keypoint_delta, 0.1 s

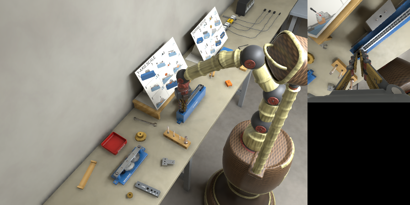R 93 1351 1135, -1 100 1, 96 0 29, 8. Base. Camera 1472, -5 75 66, 100 7 0

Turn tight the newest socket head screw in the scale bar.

R498501500508499506495499493 B500500500
